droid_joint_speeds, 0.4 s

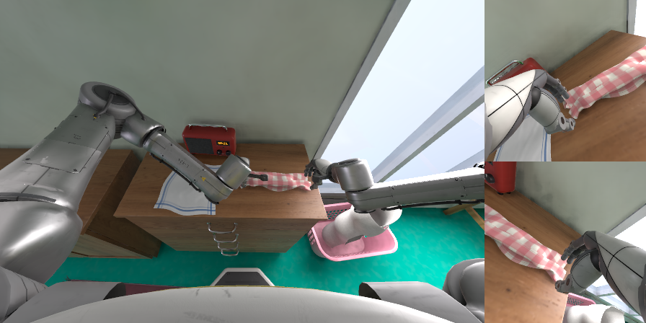R joints 63 79 -108 135 7 -57 110, 500 -285 958, 0 5 -100, 100 -3 0, 46, tips 13 19 134, 25 81 135, 7 82 135, -11 83 131. L joints 83 33 -112 127 26 -79 130, 510 -14 958, 0 -5 -100, -100 3 0, 46, tips 14 -20 134, 24 -82 135, 6 -82 135, -12 -82 131. Torso joints 831. Base. Head 0 50. Camera 137 -6 1528, 63 0 -77, 0 -100 0

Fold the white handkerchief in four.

[0.05, 0.06, 0.01, 0.05, 0.07, 0.00, -0.04, 0.55, 0.000, 0.000, 0.000, 0.000, 0.000, 0.000, 0.000, 0.000, 0.000, 0.000, 0.000, 0.000, 0.04, 0.04, 0.04, 0.07, 0.05, -0.02, -0.02, 0.56, 0.000, 0.000, 0.000, 0.000, 0.000, 0.000, 0.000, 0.000, 0.000, 0.000, 0.000, 0.000, -0.002, 0.000, 0.000, 0.000, 0.00, 0.00]
